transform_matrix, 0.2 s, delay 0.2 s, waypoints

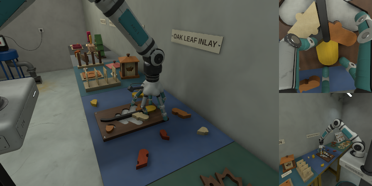R 620 66 31, 0 2 -100, 87 48 1, 67, tips 0 -41 147, 89 -29 145, 24 33 146, -25 35 147, -96 -31 142. Base. Camera 330 -461 439, 35 80 -48, 92 -40 -1
matrix: -0.485 0.875 -0.001 0.620 0.874 0.485 0.018 0.066 0.017 0.008 -1.000 0.031; gripper: 0.067; thumb: 0.000 -0.041 0.147; index: 0.089 -0.029 0.145; middle: 0.024 0.033 0.146; ring: -0.025 0.035 0.147; little: -0.096 -0.031 0.142
base: 0.000 0.000 0.000

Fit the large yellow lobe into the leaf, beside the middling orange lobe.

matrix: -0.485 0.874 -0.002 0.620 0.874 0.485 0.004 0.066 0.004 0.000 -1.000 0.055; index: 0.106 -0.034 0.134; ring: -0.025 0.034 0.147; little: -0.107 -0.034 0.135
base: 0.000 -0.001 0.000
